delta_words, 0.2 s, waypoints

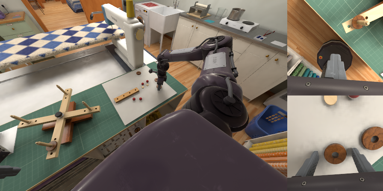R 138 632 560, 0 100 0, 19 0 98, 70. L -419 393 -19, 0 100 0, 27 0 96, 0. Base. Head -44 54. Camera 657, 0 81 58, 100 0 0

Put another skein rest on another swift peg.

R right 0 tipaway 0 close 40 L right 0 B500500500
